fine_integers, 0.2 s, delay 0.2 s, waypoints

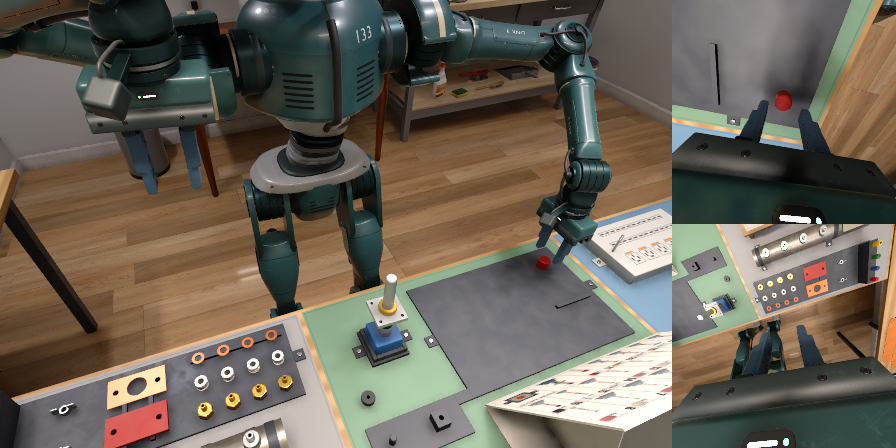R 402 -286 1268, -1 -5 -100, -7 -100 5, 36. L 371 438 858, 0 0 -100, -100 -1 0, 43. Base. Camera 812 -243 1539, -69 25 -68, 34 94 0
40221,-28570,126762,30889,-1113,-74,3555,37075,43805,85768,22283,-22126,56,4337,0,0,0

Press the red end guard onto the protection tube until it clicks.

40220,-28569,126761,30864,-1144,-72,3555,37216,43560,84272,22142,-22200,130,3537,27,30,0
